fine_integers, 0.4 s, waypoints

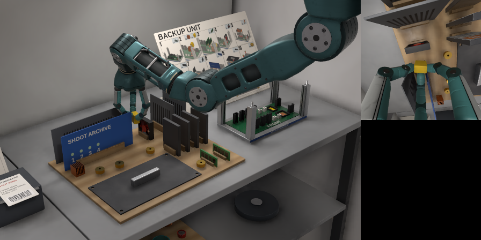R 626 -181 102, 0 0 -100, -34 94 0, 18, tips 0 -24 152, 19 11 151, -5 3 147. Base. Camera -21 1080 816, 32 -83 -46, -93 -36 -1
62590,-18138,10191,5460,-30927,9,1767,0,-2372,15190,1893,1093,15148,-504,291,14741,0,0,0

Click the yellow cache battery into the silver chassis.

62574,-18143,13617,5458,-30920,8,269,0,-1426,14832,795,194,14581,-299,188,14631,-18,0,0
